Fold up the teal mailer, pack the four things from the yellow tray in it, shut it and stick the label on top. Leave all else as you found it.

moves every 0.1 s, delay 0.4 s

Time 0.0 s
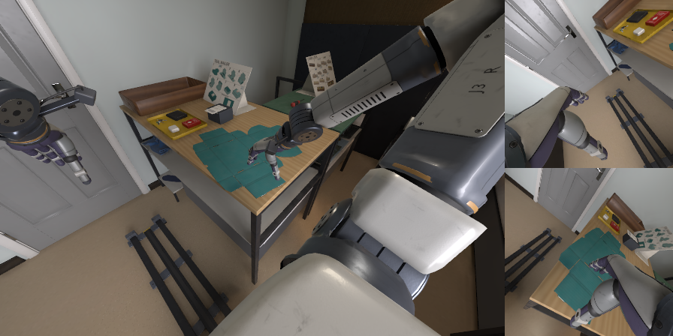C541 R511597357500600500425500566096t515488623i521606624m504606625r487607622l472604602e581494311 L397570326500600500575500434096t515512623i521394624m504394625r487393622l472396602e391554236 E452542

hold
R500499500 L500499500
R500495500e500495500 L500495500e500495500
R500490500e501490500 L500490500e500490500
R500484500e502485501 L500484500e500484500
R500479500e500479500 L500480500e500480500
R500474500e494471497 L500474500e500475500
R500470500e484461492 L500470500e501472501
R500472500e488465494 L500472499e501474501
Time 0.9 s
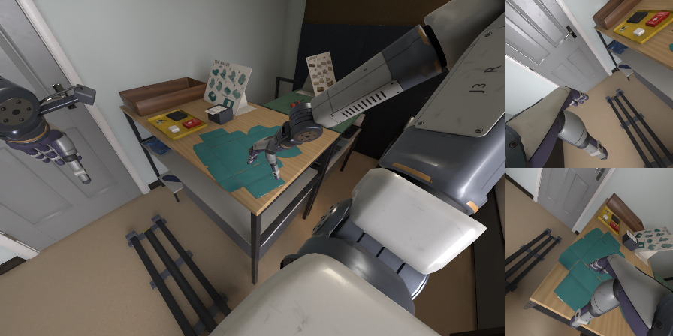C541 R511597357500600500425500566096t515488623i521606624m504606625r487607622l472604602e581492311 L397570326500600500575500434096t515512623i521394624m504394625r487393622l472396602e391553236 E452542

R500475500e496473498 L500475499e500476500
R500477500e502478501 L500477500e500477500
R501477501e500476500 L501476501e500476500
R500477500e501478501 L500477501e500477500
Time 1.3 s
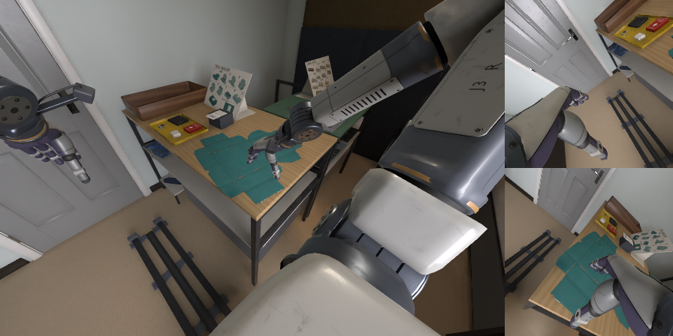C541 R511595357500600500425500566096t515488623i521606624m504606625r487607622l472604602e577490309 L397569326500600500575500434096t515512623i521394624m504394625r487393622l472396602e391553237 E452542

R500476500e499476500 L499476500e500476500
R499475500e497474499 L499476500e500476500
R500476500e498475499 L500476500e500476500
R500478500e502478501 L500478500e500477500
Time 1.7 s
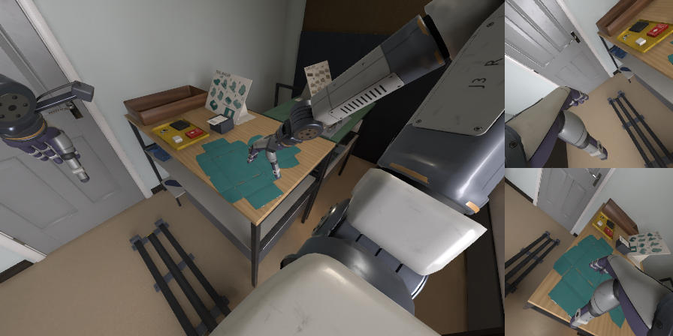C541 R511596357500600500425500566096t515488623i521606624m504606625r487607622l472604602e577489309 L397569326500600500575500434096t515512623i521394624m504394625r487393622l472396602e391551236 E452542

R501477500e500477500 L500477500e500477500
R501477500e502478501 L500477500e500477500
R500476500e501477500 L500476500e500476500
R499476500e499476500 L500477499e500477500
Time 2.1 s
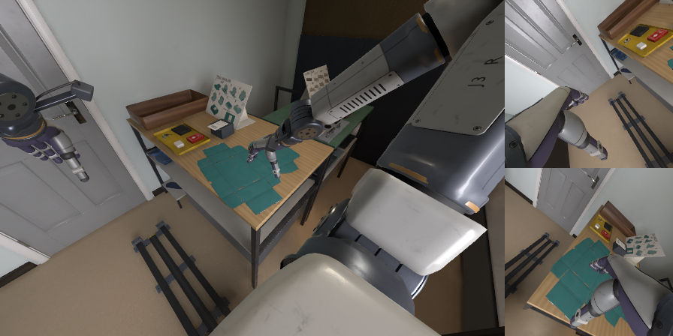C541 R511595357500600500425500566096t515488623i521606624m504606625r487607622l472604602e577488309 L397568326500600500575500434096t515512623i521394624m504394625r487393622l472396602e391551237 E452542

R500477500e502478501 L500477500e500477500
R500477500e501477501 L500476500e500476500
R500476500e500476500 L500476500e500476500
R500476501e498474499 L501476500e500476500
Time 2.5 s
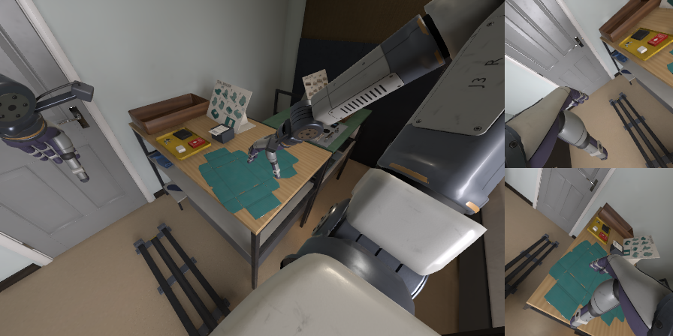C541 R511596357500600500425500566096t515488623i521606624m504606625r487607622l472604602e577488309 L397569326500600500575500434096t515512623i521394624m504394625r487393622l472396602e391551236 E452542

R500477500e501478500 L500477500e500477500
R500478500e502479501 L500478500e500477500
R500478500e503479501 L500478500e500477500
R500479500e507482504 L500479500e500478500
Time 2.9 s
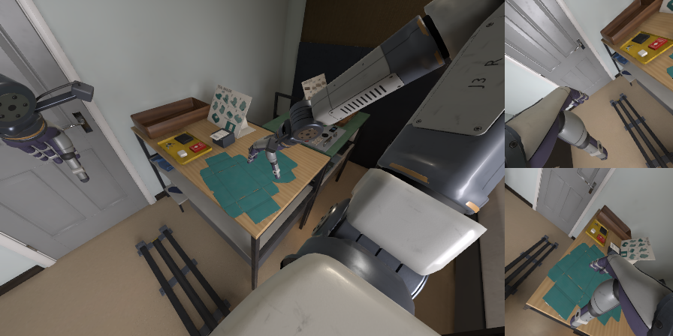C541 R511595357500600500425500566096t515488623i521606624m504606625r487607622l472604602e577488309 L397569326500600500575500434096t515512623i521394624m504394625r487393622l472396602e391552236 E452542

R500483500e515491508 L500483500e499481499
R500489500e513495506 L500489500e499486499
R500495500e506498503
L500499500
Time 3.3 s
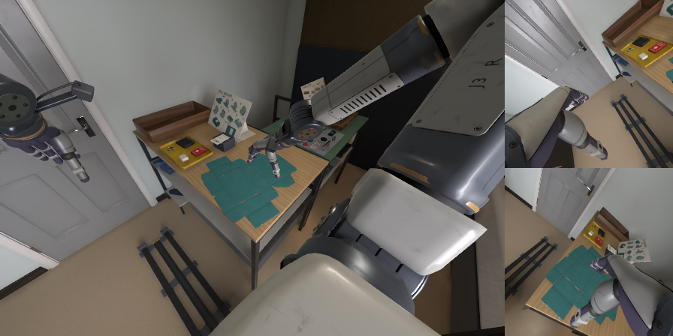C541 R511596357500600500425500566096t515488623i521606624m504606625r487607622l472604602e578489309 L397569326500600500575500434096t515512623i521394624m504394625r487393622l472396602e391552236 E452542

hold
hold
hold
hold
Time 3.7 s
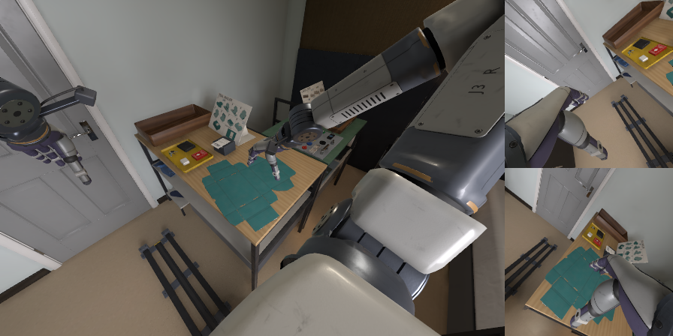C541 R510598357500600500425500566096t515488623i521606624m504606625r487607622l472604602e581494311 L397571326500600500575500434096t515512623i521394624m504394625r487393622l472396602e390554236 E452542

B501500499
B504500494
B509500487
B514500480
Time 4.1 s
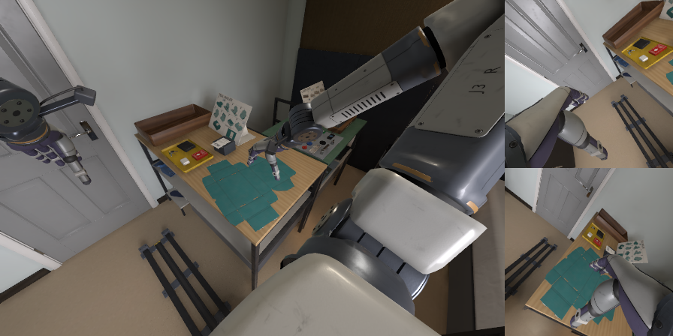C541 R511597357500600500425500566096t515488623i521606624m504606625r487607622l472604602e582494311 L397570326500600500575500434096t515512623i521394624m504394625r487393622l472396602e391553236 E452542

B520500473
B526501466
B531502458
B536503452
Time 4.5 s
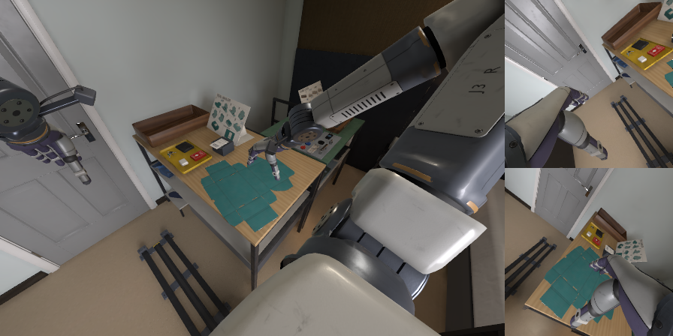C541 R510597357500600500425500566096t515488623i521606624m504606625r487607622l472604602e581494312 L397570326500600500575500434096t515512623i521394624m504394625r487393622l472396602e390554237 E452542

B541504446
B547507440
B551509435
B555512430
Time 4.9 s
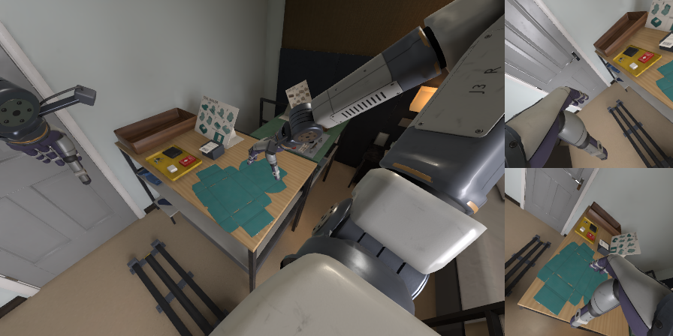C541 R510597357500600500425500566096t515488623i521606624m504606625r487607622l472604602e581494311 L397570326500600500575500434096t515512623i521394624m504394625r487393622l472396602e389553240 E452542

B557516426
B560521422
B562525417
B563529415
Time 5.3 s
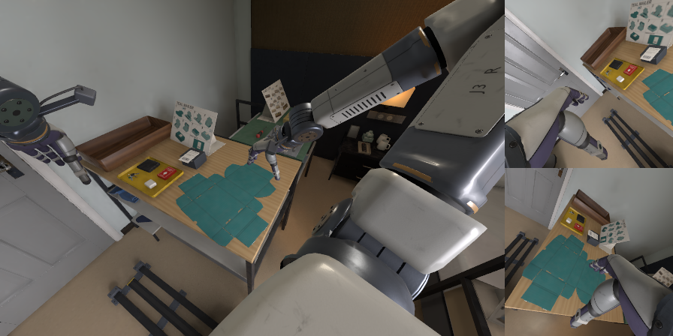C541 R510597357500600500425500566096t515488623i521606624m504606625r487607622l472604602e581494311 L397570326500600500575500434096t515512623i521394624m504394625r487393622l472396602e388553241 E452542

B563534413
B562539411
B559542410
B555544411
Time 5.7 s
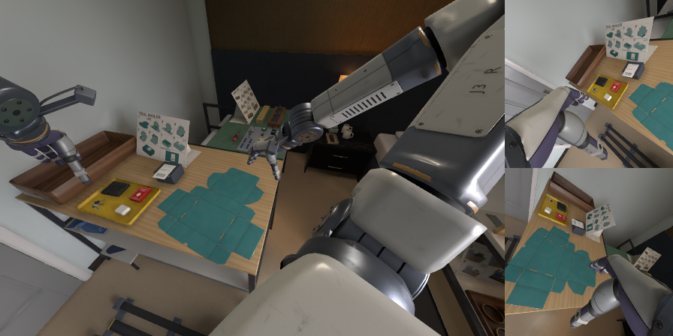C541 R510597357500600500425500566096t515488623i521606624m504606625r487607622l472604602e581494310 L397570326500600500575500434096t515512623i521394624m504394625r487393622l472396602e388553241 E452542

B551548410
B546549412
B542550412
B536549416
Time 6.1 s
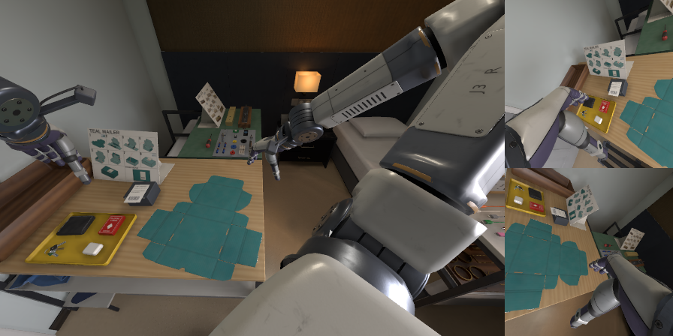C541 R511597357500600500425500566096t515488623i521606624m504606625r487607622l472604602e581494308 L397571326500600500575500434096t515512623i521394624m504394625r487393622l472396602e388553240 E452542

B531549417
R501500500 B526546421
B521543425
B517540429
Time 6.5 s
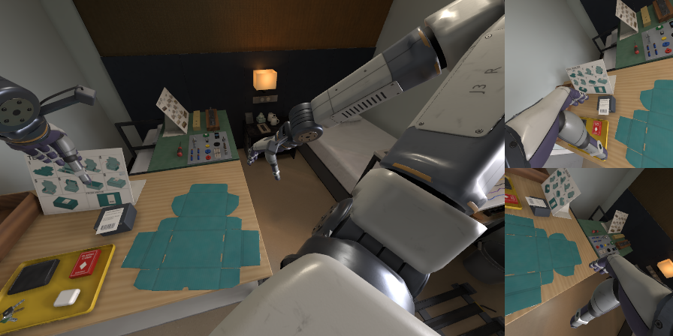C541 R511597357500600500425500566096t515488623i521606624m504606625r487607622l472604602e581494308 L397570326500600500575500434096t515512623i521394624m504394625r487393622l472396602e389553239 E452542

B513537433
B510534438
B507529445
B505525451
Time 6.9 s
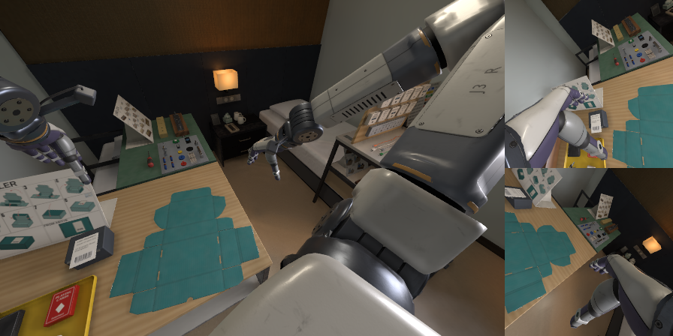C541 R511597357500600500425500566096t515488623i521606624m504606625r487607622l472604602e582494308 L397570326500600500575500434096t515512623i521394624m504394625r487393622l472396602e390553238 E452542

B503520458
B502517464
B501513471
B501510478
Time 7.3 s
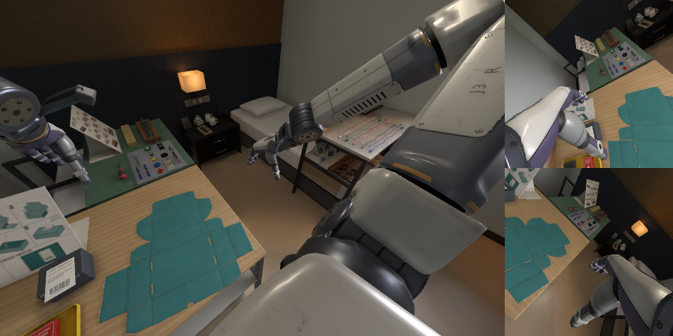C541 R511597357500600500425500566096t515488623i521606624m504606625r487607622l472604602e582494309 L397570326500600500575500434096t515512623i521394624m504394625r487393622l472396602e390553238 E452542

B501506485
B500503492
hold
hold
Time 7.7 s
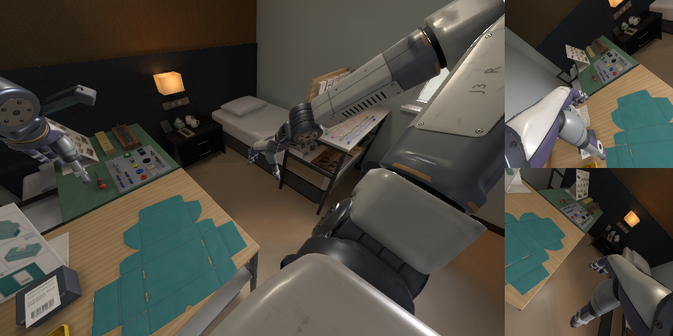C541 R511597357500600500425500566096t515488623i521606624m504606625r487607622l472604602e582494310 L397570326500600500575500434096t515512623i521394624m504394625r487393622l472396602e390553237 E452542

hold
hold
hold
E504501
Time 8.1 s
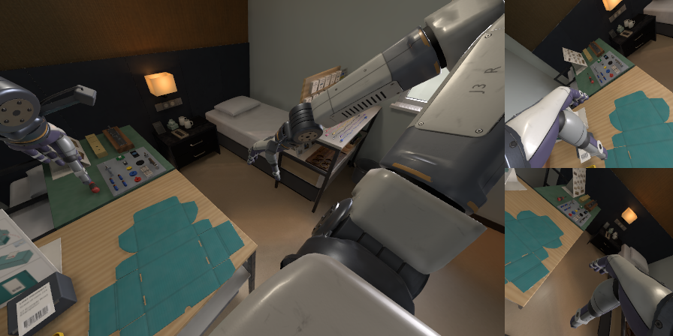C541 R511597357500600500425500566096t515488623i521606624m504606625r487607622l472604602e581493311 L397570326500600500575500434096t515512623i521394624m504394625r487393622l472396602e391553236 E452542

E521506
E550513
E586523
E617531
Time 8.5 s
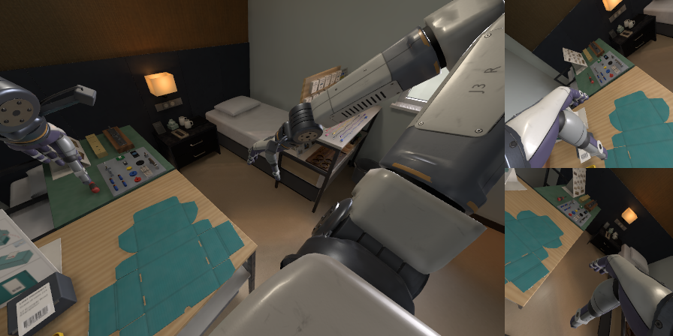C541 R511597357500600500425500566096t515488623i521606624m504606625r487607622l472604602e581493311 L397570326500600500575500434096t515512623i521394624m504394625r487393622l472396602e391553236 E452542

E638537
E645539
E638537
E618531
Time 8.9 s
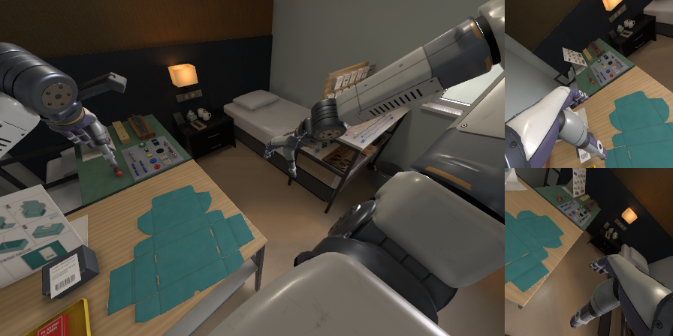C546 R546596351500600500446500584096t515488623i521606624m504606625r487607622l472604602e601492287 L428569352500600500554500416096t515512623i521394624m504394625r487393622l472396602e397552268 E468546

E586523
hold
hold
hold
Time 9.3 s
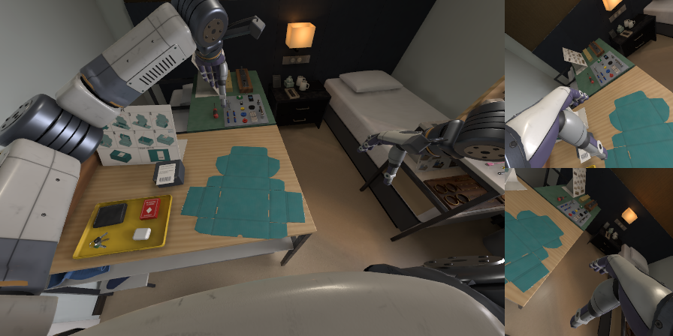C554 R605593310500600500501500600096t515488623i521606624m504606625r487607622l472604602e616489226 L507566375500600500499500400096t515512623i521394624m504394625r487393622l472396602e435549321 E501555

hold
hold
hold
hold
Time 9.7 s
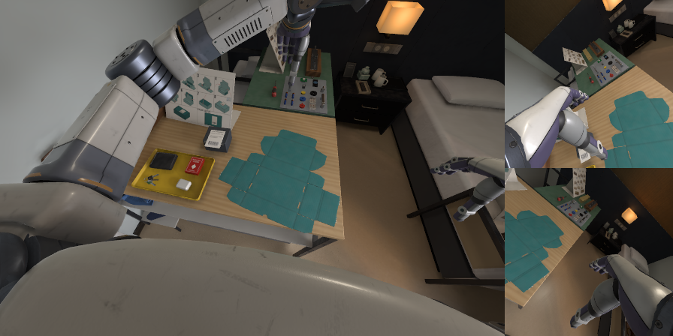C557 R617592292500600500518500598096t515488623i521606624m504606625r487607622l472604602e614488208 L532565373500600500482500402096t515512623i521394624m504394625r487393622l472396602e451548332 E511557

hold
L500502501500501500500
L501505502499504500500e500509500
L501510504498507500500e502518500
L501516506497510500500e502529499
L499522510497512500500e503535498
L496529513497514500500e502542496
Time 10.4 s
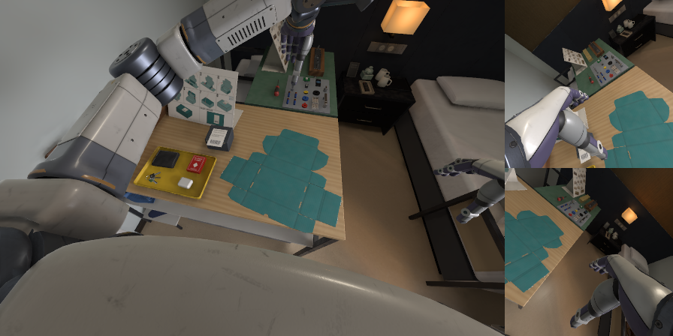C557 R617592292500600500519500598096t515488623i521606624m504606625r487607622l472604602e613488207 L532565373500600500480500402096t515512623i521394624m504394625r487393622l472396602e452549333 E511557

L492535515497516500500e502548493
L486543517497517501500e501553489
L480551519497516501500e501557485
L473560519497515501500e500559480
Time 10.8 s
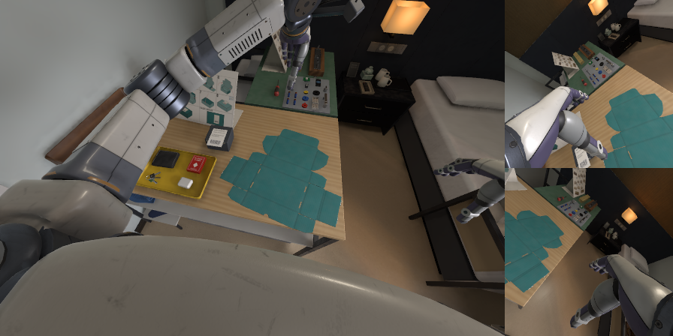C557 R617592292500600500519500598096t515488623i521606624m504606625r487607622l472604602e613488207 L532573376500600496465496406096t515512623i521394624m504394625r487393622l472396602e453561332 E511557

L467568518498514502500e499560475
L461576515498513503500e498558471
L457581510497512504500e497555468
L453583503497511505500e496550466
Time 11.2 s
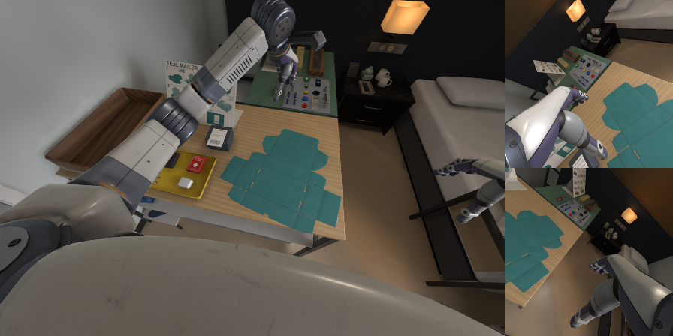C557 R617592292500600500519500598096t515488623i521606624m504606625r487607622l472604602e613488207 L525591383497600492446492416096t515512623i521394624m504394625r487393622l472396602e453582327 E511557

L451582497497510505500e495545465
L452577492497509506500e495539466
L455571488496508506500e496533468
L461561485496507505500e497526472
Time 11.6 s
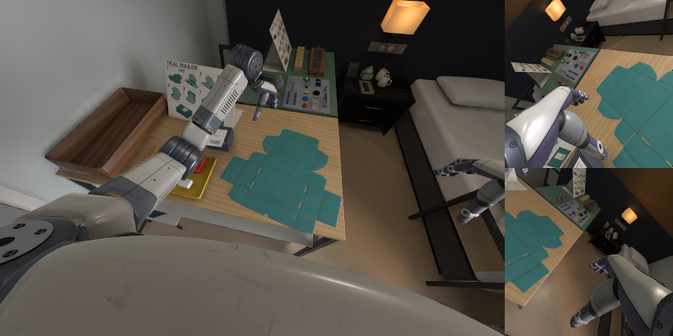C557 R617592292500600500519500598096t515488623i521606624m504606625r487607622l472604602e613488207 L509621387492599488434486426096t515512623i521394624m504394625r487393622l472396602e452602315 E511557

L469547486497505504500e497519477
L477533489498503503500e498513483
L487519493499502502500
hold
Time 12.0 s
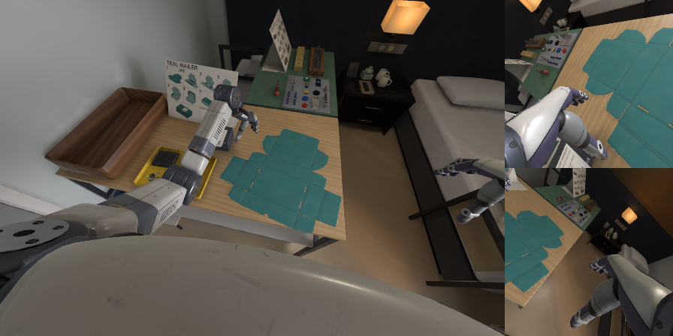C557 R617592292500600500519500598096t515488623i521606624m504606625r487607622l472604602e613488207 L492648382484597485428478435096t515512623i521394624m504394625r487393622l472396602e451615303 E511557

hold
hold
hold
L500500500
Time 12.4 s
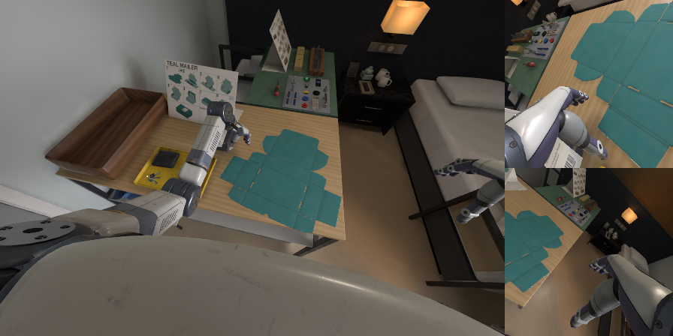C557 R617592292500600500519500598096t515488623i521606624m504606625r487607622l472604602e613488207 L485657379481597483426475437096t515512623i521394624m504394625r487393622l472396602e450619299 E511557

R501502501500499500500
R501504503500498499500
R502506505500497499500e513512499
R502507507500497499500e517517498
R503509509500496499500e519520499
R503511511500496498500e522524500
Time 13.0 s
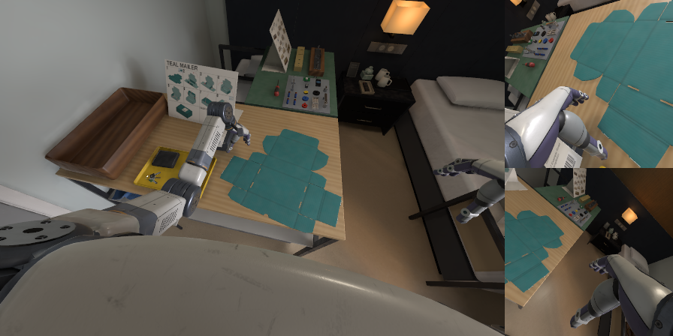C557 R618592292501600500518500598096t515488623i521606624m504606625r487607622l472604602e615489208 L486657379481597483426474437096t515512623i521394624m504394625r487393622l472396602e450619299 E511557

R504512513500495497500e524528501
R504514514500495497500e527533500
R504515516501495497500e527537502
R504517518501495497500e528543503
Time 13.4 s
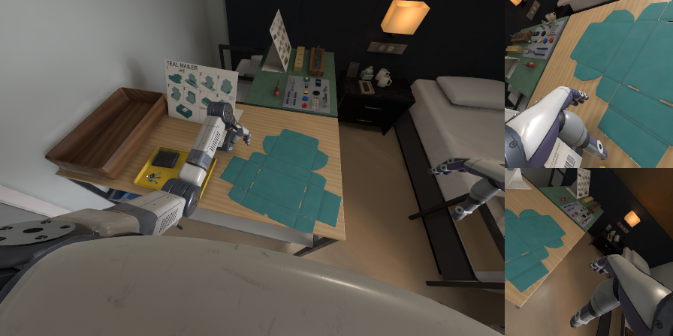C557 R618596296503600500512500599096t515488623i521606624m504606625r487607622l472604602e621496207 L485657379481597483426474437096t515512623i521394624m504394625r487393622l472396602e450619299 E511557

R504518520501495497500e527547504
R503519521501495497500e526552505
R503519522501495496500e523555508
R502520523501496496500e521559508
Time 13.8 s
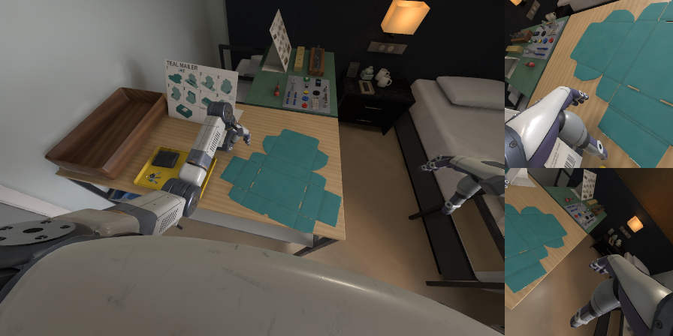C557 R620602302506600501505499600096t515488623i521606624m504606625r487607622l472604602e631509208 L485657379481597483426474437096t515512623i521394624m504394625r487393622l472396602e450619299 E511557

R501522523501497496500e517562510
R500523524501498497500e513566511
R499524523
R498524523500500498500
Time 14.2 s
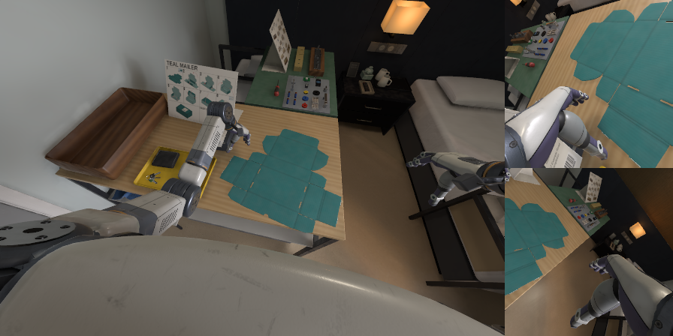C557 R621610310511599502499498600096t515488623i521606624m504606625r487607622l472604602e640530211 L485657379481597483426474437096t515512623i521394624m504394625r487393622l472396602e450619299 E511557

R496525522
R493526520499501498500e492567519
R491527518497501499500e488565518
R489527516496501500500e483564519
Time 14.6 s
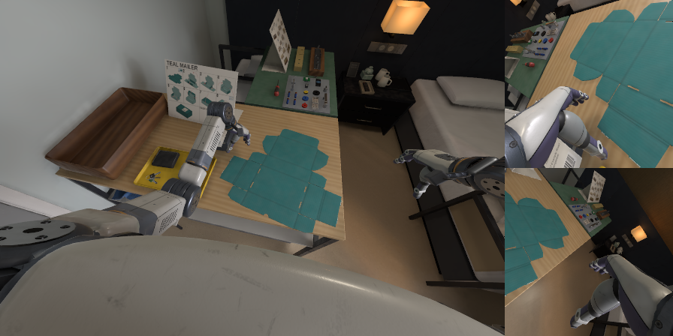C557 R621617318513599503498497600096t515488623i521606624m504606625r487607622l472604602e644554216 L485657379481597483426474437096t515512623i521394624m504394625r487393622l472396602e450619299 E511557

R487527514496502501500e479559519
R485527512495502502500e475556519
R483527510494502503500e472552519
R481526508493501503500e470548519
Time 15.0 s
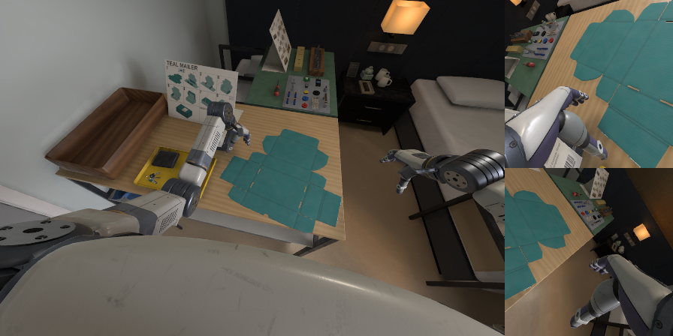C557 R618627325514599500499501600096t515488623i521606624m504606625r487607622l472604602e640579223 L485657379481597483426474437096t515512623i521394624m504394625r487393622l472396602e450619299 E511557

R479524507494501503500e469542518
R478523505493501503500e469538517
R478521504493500504500e469533515
R478519502493500504500e470529514
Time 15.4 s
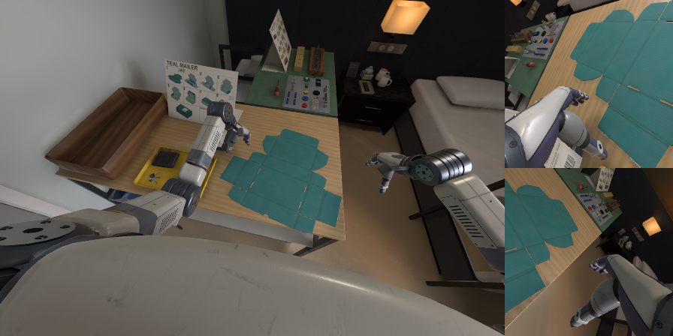C557 R611639329510599491501509600096t515488623i521606624m504606625r487607622l472604602e630599230 L485657379481597483426474437096t515512623i521394624m504394625r487393622l472396602e450619299 E511557

R479517502494500504500e472524512
R480515501494500503500e475520511
R482512500495499503500e478517509
R485509500496499502500e482513507
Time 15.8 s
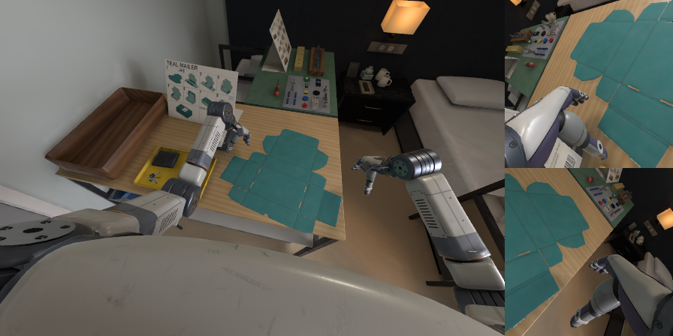C557 R603646330505598483501517599096t515488623i521606624m504606625r487607622l472604602e618612236 L485657379481597483426474437096t515512623i521394624m504394625r487393622l472396602e450619299 E511557

R489507499497499502500e486510505
R492505500498500501500e490506504
R496503500499500501500e495503502
hold
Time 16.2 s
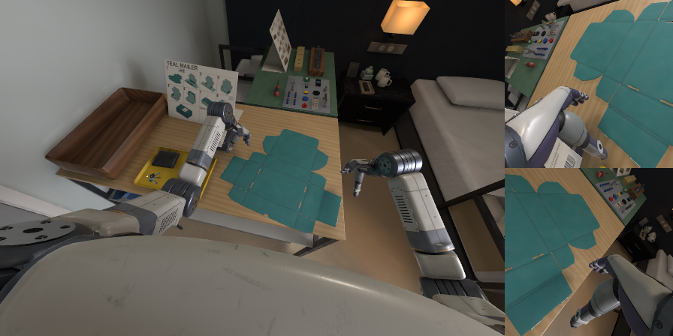C557 R596651329501597476500524597096t515488623i521606624m504606625r487607622l472604602e609619239 L486657379481597483426474437096t515512623i521394624m504394625r487393622l472396602e450619298 E511557

hold
hold
R500506500t500501500i500499500r500497500l500498501 L500505500t500499500i500501500r500503500l500502501
R499513499t500509502i500496501m500497500r500494500l500496502 L499509499t500491502i500504501m500503500r500506500l500504502e495501499
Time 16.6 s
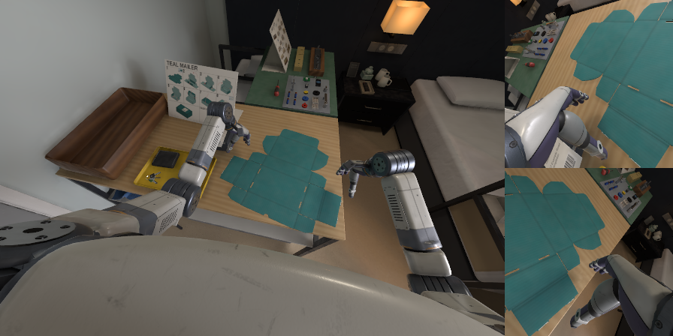C557 R594652329500597474499526597096t515488623i521606624m504606625r487607622l472604602e607621240 L485657379481597483426474437096t515512623i521394624m504394625r487393622l472396602e450619299 E511557

R499518499t500504501m500495500r500496500l500497502 L499513499500500501500t500496501m500505500r500504500l500503502e492501499
R499518499t500506501i500493501m500495500r500495500 L499513499t500494501i500507501m500505500r500505500e491500500
R500518499t500503500m500495500r500496500 L500514499m500505500r500504500e492500500
R500519498t500505500i500495500m500495500r500495500l500498501 L500513499t500495500i500505500m500505500r500505500l500502501e492500499
R500519499t500504500i500496500m500495500r500495500l500497502 L499513499t500496500i500504500m500505500r500505500l500503502e493500500
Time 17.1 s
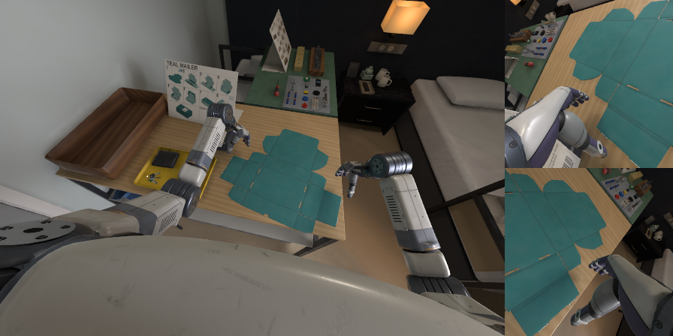C557 R594657329500597474499526597094t515493624i521602625m504603625r488602622l472601604e606621239 L485660379480597483427474437094t515507624i521398625m504397625r488398622l472399604e449619298 E511557

R499518499t500504500i500496500m500495500r500495500l500492504 L500513499t500496500i500504500m500505500r500505500l500508504e493500500
R499518499t500504500i500496500m500495500r500495500l500496502 L500513499t500496500i500504500m500505500r500505500l500504502e493500500
R499518499t500504500i500497500m500495500l500496502 L499513499t500496500i500503500m500505500r500504500l500504502e493499500
R499517499t500507500i500497500m500498500r500498500 L499514499t500491500i500504500m500502500e494499500
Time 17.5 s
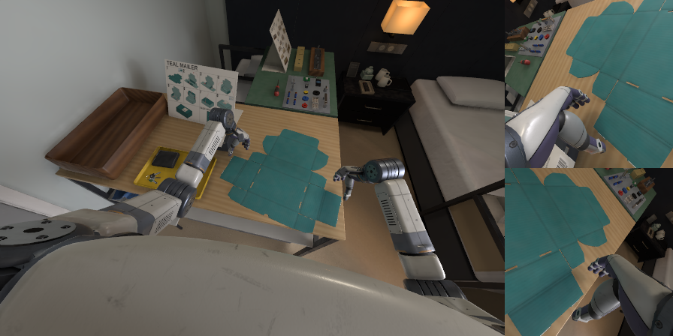C557 R594664329500597474499526597082t515499625i521595626m504597625r488596622l472599605e605622237 L485665378480596483427474437082t515501625i521405626m504403625r488404622l472401605e446619298 E511557

R500516499t500517500i500491500m500496500 L499515499t500481500i500510501m500505500e495499500
R500516498t500504500i500498500m500498500 L500516499t500496500i500503500m500502500
R500515499t500495500i500502500m500499500 L499515499t500506500i500498500m500501500
R499513499 L500513499
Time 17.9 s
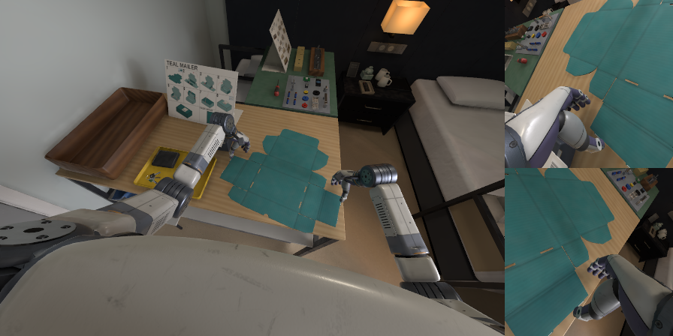C557 R593670328500597474499526597072t515505625i521591626m504592625r488592622l472593608e603624236 L485671378480596483427474438071t515494625i521410626m504408625r488409622l472407608e443619298 E511557

R499510500 L500510499
hold
R500505499
Li500497499
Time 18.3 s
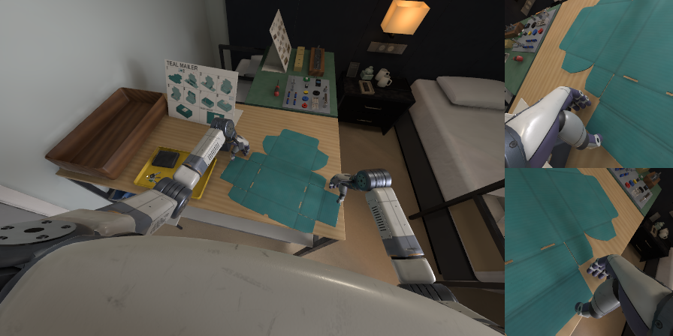C557 R593676328500597474499526597071t515504625i521590626m504591625r488592622l472593608e602624235 L485676378480597483427474437070t515496625i521411626m504410625r488409622l472407608e443619298 E511557

Li501497499
Li501496499
R499503498 L498503498
R498500494i501502500 L497501495i501495500
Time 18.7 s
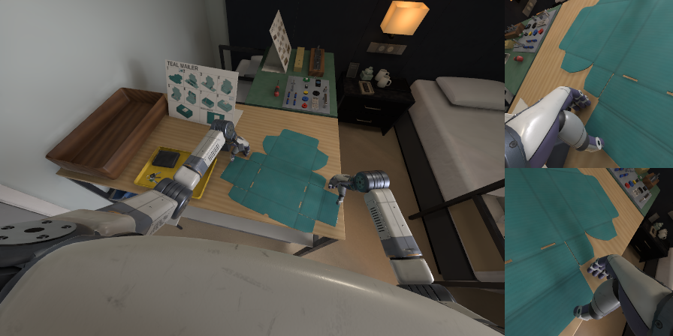C557 R594676329500597476499524597072t515503625i521590626m504591625r488592622l472593608e602625236 L485676378481597484426475437071t515497625i521412626m504410625r488409622l472407608e443620299 E511557

R496499490 L495500491
R494500487 L493500486
R493500485499499500500i501499500 L491500479499498501500
R492500484499497500500 L488501471499497501500i500502501
R492500484499495500500i500498500 L485501466499495501500i500503501
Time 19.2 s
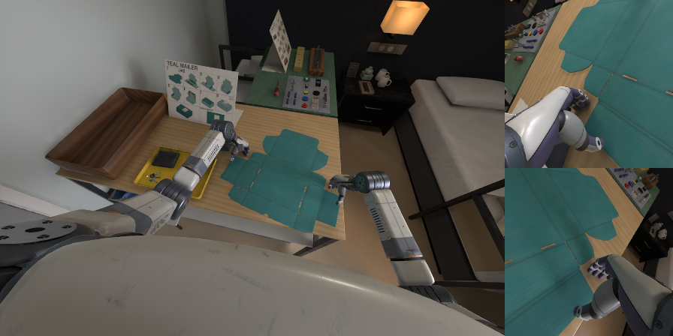C557 R593676327500597475499525597073t515503625i521592625m504591625r488592622l472593608e602625233 L484676377481597484426475437074t515497625i521408625m504409625r488409622l472407608e442620296 E511557

R492500484499495500500 L484501464499495500500
R492500484500495500500 L484501463499495500500i500504500
R491500484500495500500 L484501463499495501500i500504500
R492500485500494500500 L484501463499495501500i500504500
